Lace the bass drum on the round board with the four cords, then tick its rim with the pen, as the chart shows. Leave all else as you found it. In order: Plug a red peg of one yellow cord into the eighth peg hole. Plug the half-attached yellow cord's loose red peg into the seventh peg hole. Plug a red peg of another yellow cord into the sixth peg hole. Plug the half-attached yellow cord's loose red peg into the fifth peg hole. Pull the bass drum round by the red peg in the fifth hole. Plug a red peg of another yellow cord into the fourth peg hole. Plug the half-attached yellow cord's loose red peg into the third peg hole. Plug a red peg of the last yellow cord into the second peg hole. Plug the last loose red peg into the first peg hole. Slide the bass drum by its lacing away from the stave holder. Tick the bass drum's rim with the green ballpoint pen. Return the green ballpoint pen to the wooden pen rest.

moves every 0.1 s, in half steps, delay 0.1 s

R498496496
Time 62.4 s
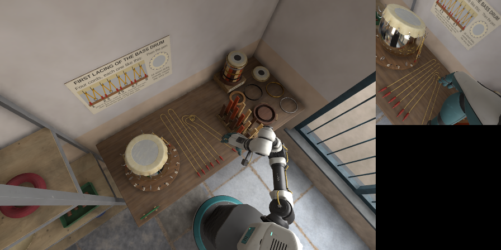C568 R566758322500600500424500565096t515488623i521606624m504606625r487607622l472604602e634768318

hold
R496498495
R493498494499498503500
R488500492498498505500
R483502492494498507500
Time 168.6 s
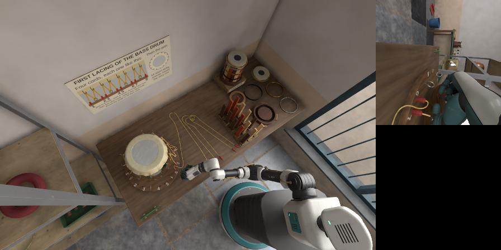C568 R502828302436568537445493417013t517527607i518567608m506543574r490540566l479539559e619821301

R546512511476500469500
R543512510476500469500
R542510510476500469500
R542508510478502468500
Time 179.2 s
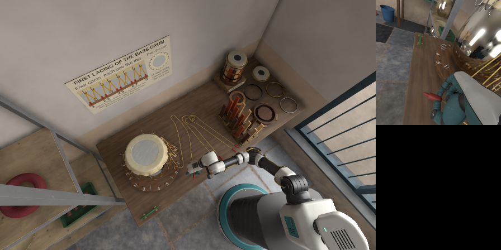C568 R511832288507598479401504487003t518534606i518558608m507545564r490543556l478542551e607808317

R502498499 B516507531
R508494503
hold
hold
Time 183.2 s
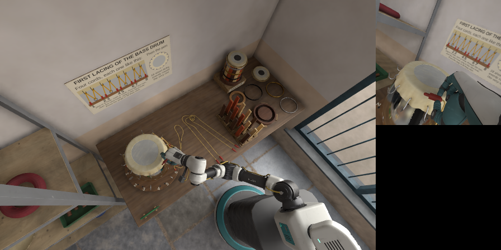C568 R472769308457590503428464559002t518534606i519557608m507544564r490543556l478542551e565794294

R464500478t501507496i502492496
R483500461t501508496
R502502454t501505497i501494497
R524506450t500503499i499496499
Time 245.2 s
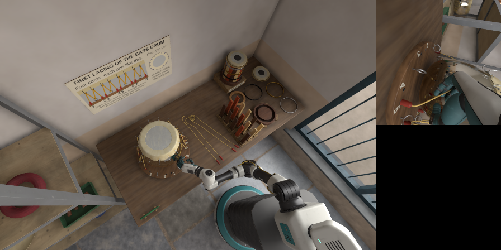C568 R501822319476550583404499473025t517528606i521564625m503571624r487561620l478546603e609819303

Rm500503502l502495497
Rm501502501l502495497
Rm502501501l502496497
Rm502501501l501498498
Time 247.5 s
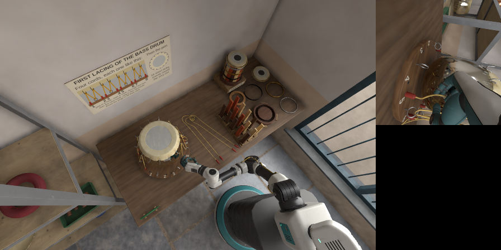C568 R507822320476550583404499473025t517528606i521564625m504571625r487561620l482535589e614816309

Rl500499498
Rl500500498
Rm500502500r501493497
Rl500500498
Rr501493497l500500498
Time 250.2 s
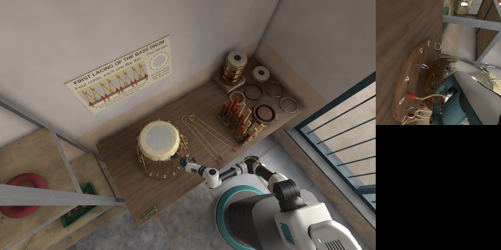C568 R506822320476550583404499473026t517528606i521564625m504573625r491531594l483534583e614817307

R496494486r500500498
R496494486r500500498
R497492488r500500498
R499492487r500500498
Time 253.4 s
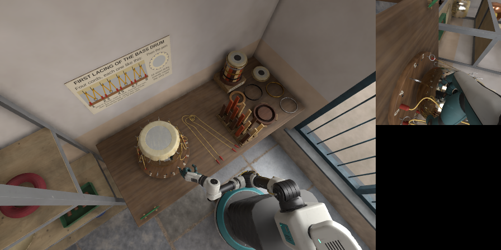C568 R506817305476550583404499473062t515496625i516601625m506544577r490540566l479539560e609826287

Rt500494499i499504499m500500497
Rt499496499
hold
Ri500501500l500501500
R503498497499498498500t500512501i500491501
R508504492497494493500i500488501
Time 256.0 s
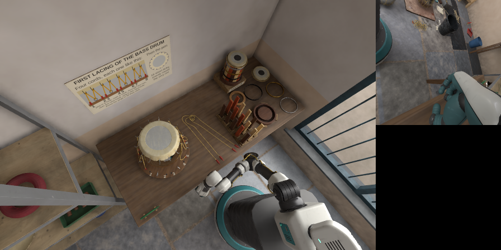C568 R533842276485593532473528408013t517527606i517566607m506543575r490540566l479539559e613811314

R517514495493486490500
hold
hold
hold
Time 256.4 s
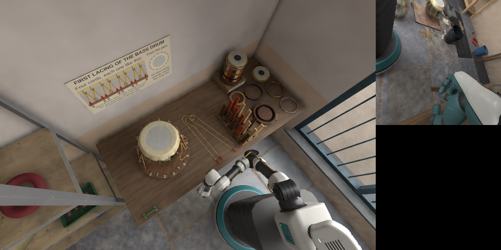C568 R535844276488595529480526406013t517527606i517566607m506543575r490540566l479539559e613809317

hold
hold
R499498498
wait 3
R501494497
R501486497e499490498
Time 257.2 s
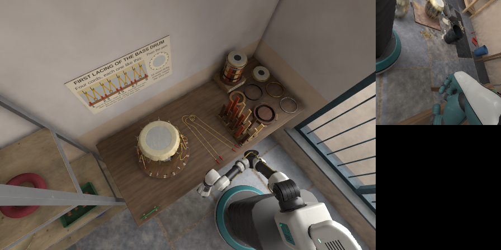C568 R535844276488595529480526406013t517527606i517566607m506543575r490540566l479539559e613810316

R501472497e500480496
R499458498e500468491
R501448497e501460493
R501440497e500454496
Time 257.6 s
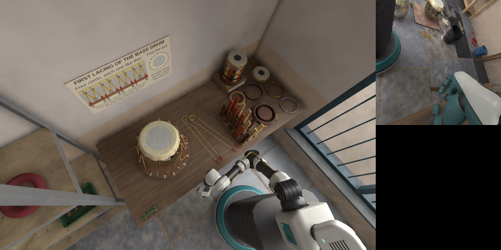C568 R534838275488595529480526406013t517527606i517566607m506543575r490540566l479539559e612804315

R502446499e500456496
R501450497e501460493
R501458497e504464489
R501458497e505462491
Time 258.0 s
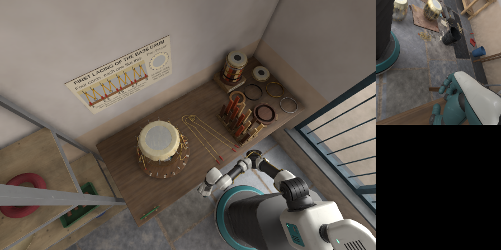C568 R534827275488595529480526406013t517527606i517566607m506543575r490540566l479539559e613797313

R502456499e503460492
R502456499e504458494
R501456497e502458495
R501456497e502460495
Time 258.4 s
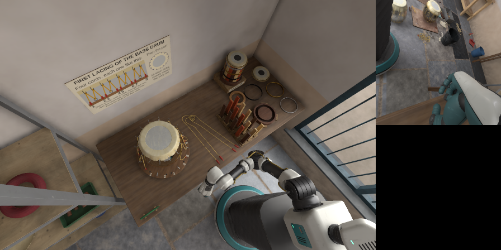C568 R535819276488595529480526406013t517527606i517566607m506543575r490540566l479539559e613789311

R501456497e502460495
R501458497e502458495
R501458497e502458495
R502464499e504460494
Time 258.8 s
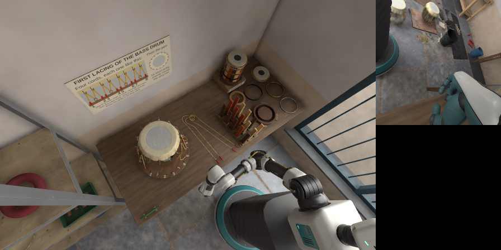C568 R535810275488595529480526406013t517527606i517566607m506543575r490540566l479539559e613781309

R502472499e506464493
Re505478496
hold
hold
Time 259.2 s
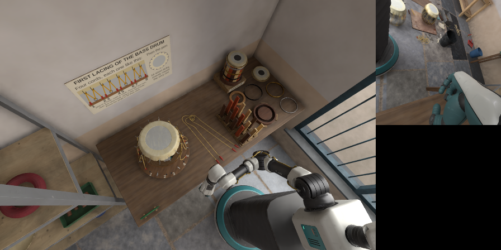C568 R535806276488595529480526406013t517527606i517566607m506543575r490540566l479539559e615777307

hold
R499494498
hold
B501500497
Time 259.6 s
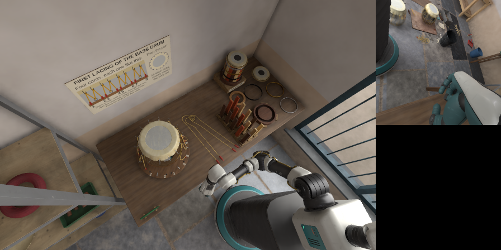C568 R535807276488595529480526406013t517527606i517566607m506543575r490540566l479539559e614777307

B506498485
B513496468
B520494452
B524492439
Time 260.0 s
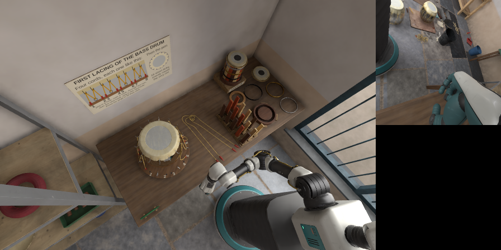C568 R535806282489595530474526407013t517527606i517566607m506543575r490540566l479539559e617777310

B527491432
B527490431
B526491436
B521493446
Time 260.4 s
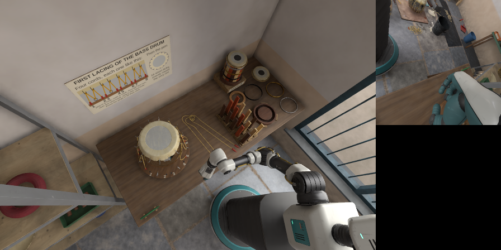C568 R537807304495595531457526414013t517527606i517566607m506543575r490540566l479539559e623777316

B515495461
B508497479
hold
hold
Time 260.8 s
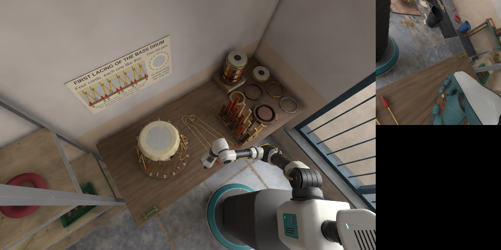C568 R539807315498595531449526418013t517527606i517566607m506543575r490540566l479539559e626777318

hold
hold
hold
R508508508497498493500
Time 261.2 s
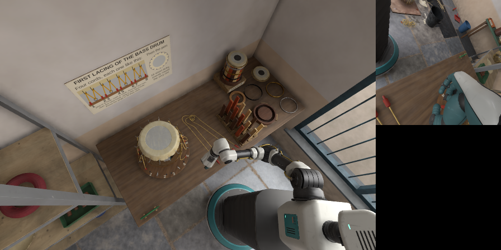C568 R540806315498595531449526418013t517527606i517566607m506543575r490540566l479539559e625777317

R521520517494496485500
R538534532489494479500
R549542542484492472500
R561546550478492470500
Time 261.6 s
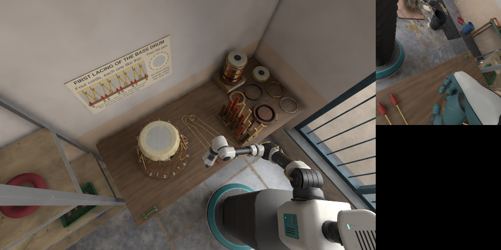C568 R545812319508596526454527415013t517527606i517566607m506543575r490540566l479539559e627771325

R565546550477492471500
R573544553477492471500
R578540554477494471500
R582536554475496474500
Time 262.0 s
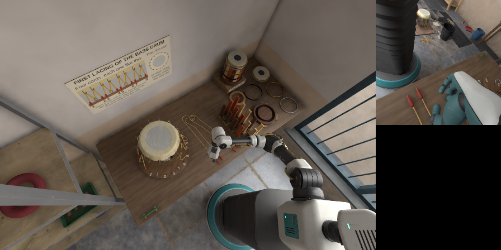C568 R560822330527595511465521409013t517527606i517566607m506543575r490540566l479539559e630764332

R588536553474496476500
R592532552475498478500
R593528549476500480500
R591524544478500484500
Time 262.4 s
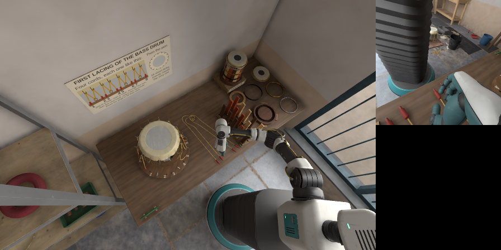C568 R579829341543590495469510405013t517527606i517566607m506543575r490540566l479539559e631760335

R587526539481500486500
R561538526487500490500
R533548512493500494500
R511544500
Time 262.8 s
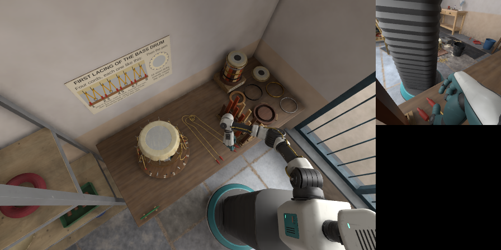C568 R594837348550585484469500405013t517527606i517566607m506543575r490540566l479539559e628763333

R503534497
R499518498
R499504498500500500500
hold
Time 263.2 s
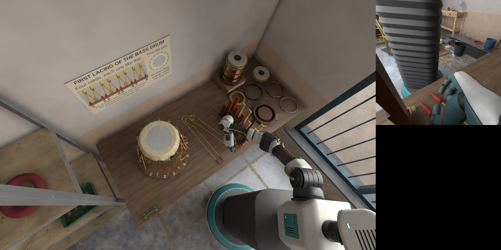C568 R595843348550585484469500405013t517527606i517566607m506543575r490540566l479539559e624766330

hold
hold
R500496496
hold
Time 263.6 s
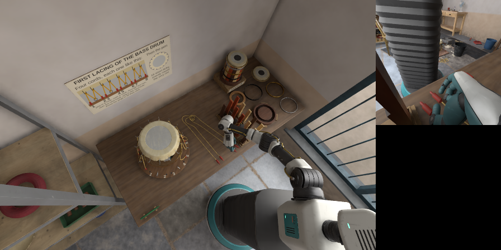C568 R595843347550585483469500405013t517527606i517566607m506543575r490540566l479539559e624766330

R499500494
R499504494
R498506490500502500500
R498504490500504500500
R498504490
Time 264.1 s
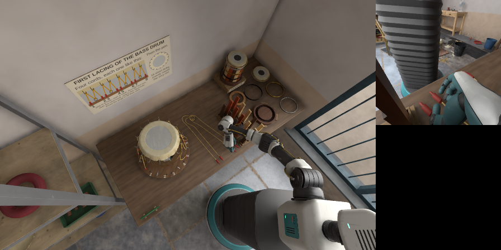C568 R594845346550585483468500405013t517527606i517566607m506543575r490540566l479539559e623767329

R500506489502502499500
R500506489
R500506489500502500500
R499506492
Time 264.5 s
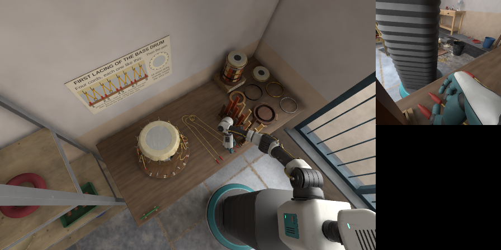C568 R594846345550585483467500406013t517527606i517566607m506543575r490540566l479539559e623768328

R499506492501502502500
R499506492
R499506494502502499500
R500508496
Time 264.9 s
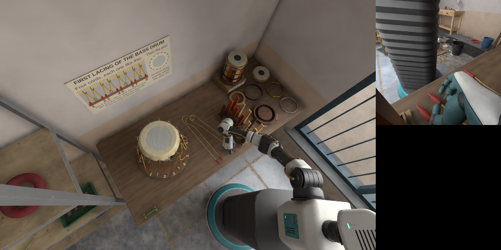C568 R594849344550585482466500406013t517527606i517566607m506543575r490540566l479539559e622769327

R501508497
R501508497
R499506498
R500506496
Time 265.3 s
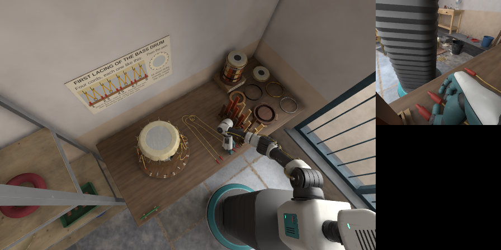C568 R594851344550585482465501406013t517527606i517566607m506543575r490540566l479539559e619769326

R501506497500500500500
R501504497
Rt500500501
R501500497i500501501
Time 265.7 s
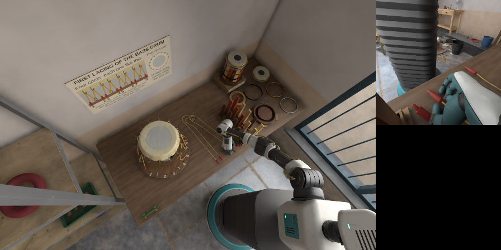C568 R594852344550585482465500406013t518527606i517566607m506543575r490540566l479539559e617770325

Rr500500499
hold
hold
Rt499505500i500496501
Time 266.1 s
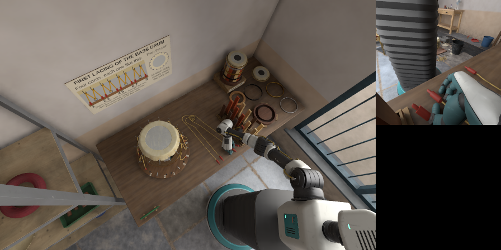C568 R594852344550585482465500406013t518527606i518566607m506543575r490540566l479539559e617770325

hold
Ri500495500
Ri500495500
Ri500495500
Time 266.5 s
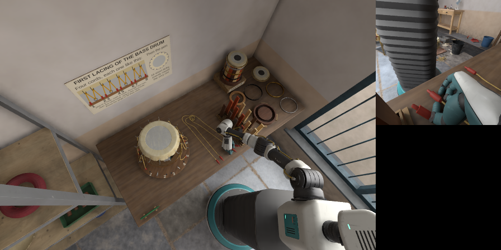C568 R594852344550585482465500406007t518531606i518563608m506543575r490540566l479539559e617770325

Ri500496500
Rt499497500i500496500
Ri500496500
Rt499503499i500498499m500500499
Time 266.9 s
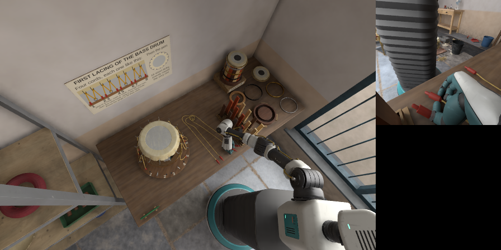C568 R594852344550585482465500406005t518531606i518558607m506543575r490540566l479539559e617770325

Rt500507498i501496498m500500497r500500498l500500498
R503500497t500511496i501493496r500500497
Rt500510496m500500497l501500497
Rm500500497r500500497
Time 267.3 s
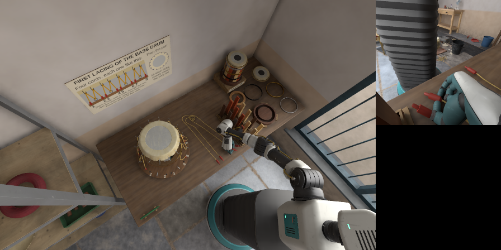C568 R594853344550585482465500406002t518533605i519557607m506543572r490540564l479540558e617770325

Ri502492497m500500497r500500497l501501498
Rt501509497m500500497l500500498
Rm500500497r500500497l500500498
hold
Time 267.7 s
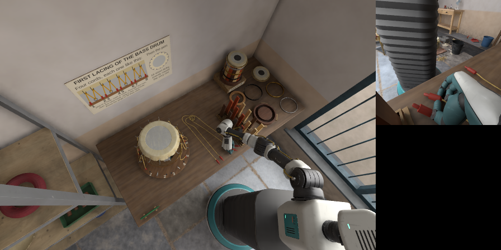C568 R594853344550585482465500406002t518534605i520557607m506544568r490540561l479540555e617770325

Ri500491495m500500497r500501497l500501498
hold
Rm500500497r500501498l500501498
hold
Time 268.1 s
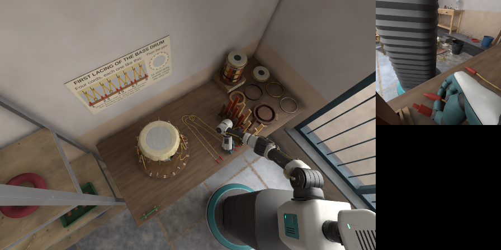C568 R594852344550585482465500406001t518534606i519557607m506544565r490541558l479541553e617770325

R502494495
R503488497t501509496m500501499r500501499l500501499
R501476497t501508496i502492496
R499462498t500505498i501494498
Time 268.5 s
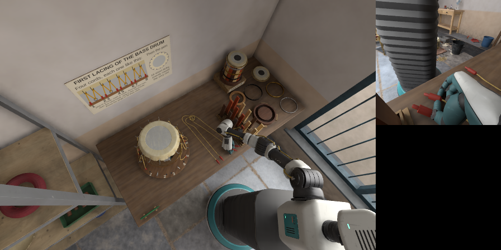C568 R594852344550585482465500406002t518534606i518557607m506544563r490541557l478542551e620769326

R501452497t500504499i501496499r499502499
R503448497i500495498
R503456497t501505498i501494497
R501470497t501506497i501493496
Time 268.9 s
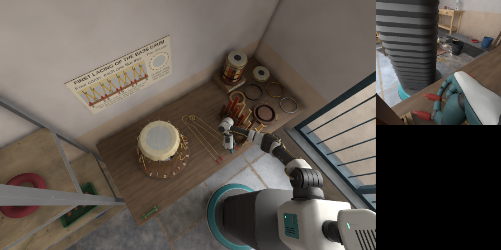C568 R594843344550585482465501406003t517534606i518558608m506545563r490543556l478542551e629765331

Ri501494497
Rt501504498i501495498
hold
Rr500500501
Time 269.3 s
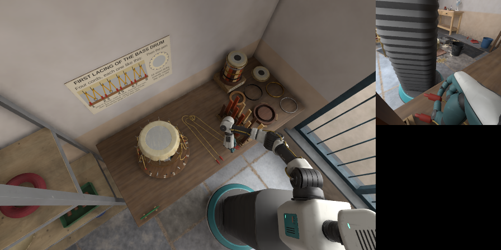C568 R594841344550585482465501406003t517534606i518558608m506545563r490543556l478542551e630764332

Rm500500501
R499494498
R494478501502502499500
R485458506504504498500
R474430511507508497500
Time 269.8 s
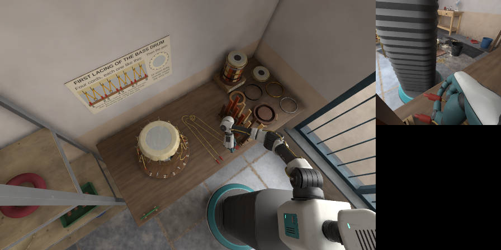C568 R593838344550585482464501407003t518534606i519558608m506545564r490543557l478542551e631762334

R462406514508510494500
R457392516508512494500t500505498i501495497
R455390517508512494500t500506497i501494496
R456392519511512495500t500507497i501493496m500500499r500500499
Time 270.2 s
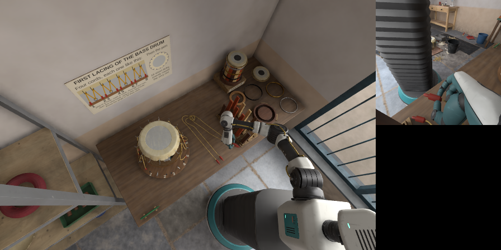C568 R586820347552584483458508410003t517534606i519558608m506545564r490543557l478542551e632749343

R453394522513512499500t501506497
R453394527513514501500t501505498i501495498
R453396531514514503500t501504498i501496498
R454396535515514504500
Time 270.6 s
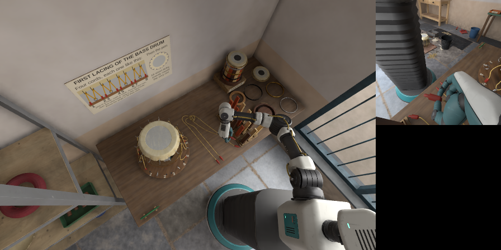C568 R576799353551585487450517415002t517534606i518557608m506545563r490543556l478542551e630735349

R456398534513516505500t501505498i501495498
R460396533514516507500
R460396535515518509500
R462398534516518513500
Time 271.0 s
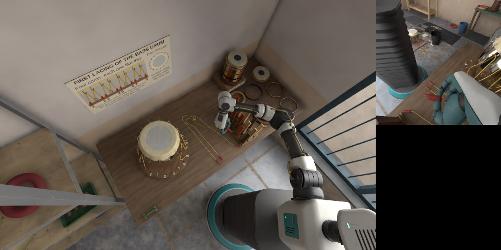C568 R566778361546588490441522423003t517534606i519558608m506545563r490543556l478542551e628725352

R466404528514518513500m500500501
R471410523514516512500
R471416519512516512500
R473422514510516513500
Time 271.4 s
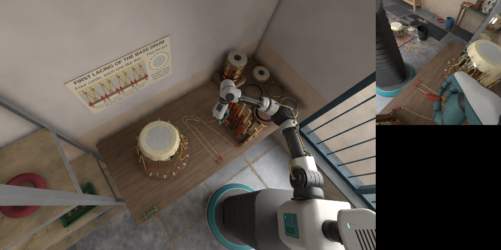C568 R559759367537593494430524433003t517534606i519558608m506545564r490543556l478542551e626719353

R475422513511516515500m500500499
R476420510509516516500
R477420508507516517500
R479420507505516517500
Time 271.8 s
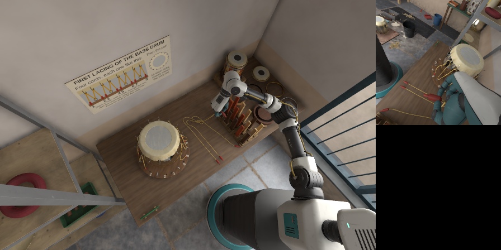C568 R553744370526596497420520443003t517534606i519558608m506545563r490543556l478542551e625716353

R479420507506516519500
R483420505506516519500
R485418505506516519500
R488416503506516519500
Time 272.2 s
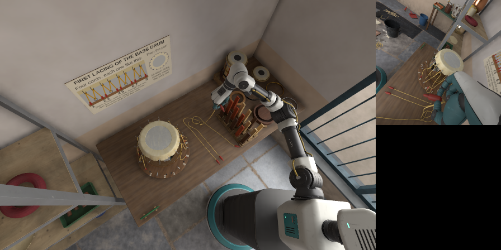C568 R548728372513599499412511454003t517534606i519558608m506545563r490543556l478542551e624714353

R490416502505516522500m500500501
R493418503505516522500
R496416502505516522500
R498416501505514522500
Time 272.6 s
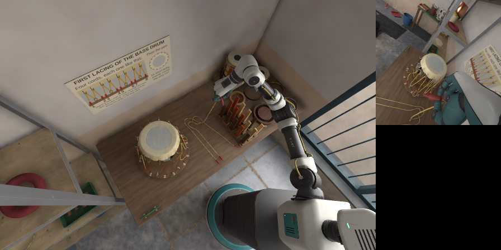C568 R546711374498600502407499464003t517534606i519558608m506545564r490543556l478542551e622712353

R501416502505514522500
R502416504505516522500
R503416503505518522500
R507416501506518524500t501506497i501494497
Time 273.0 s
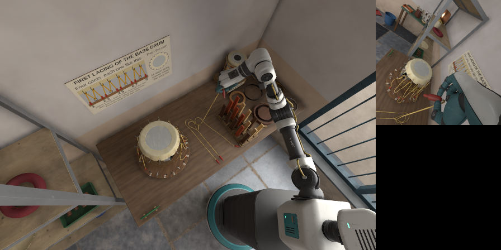C568 R545694375483598506404485475003t517534606i519558608m506545564r490543556l478542551e617711353

R509418500506518524500t501507496i501493496m500500499
R510416502507518525500t501507497i501494497
R507416501507518525500t501505498i501495498
R506416499509520526500t501506497i501494497
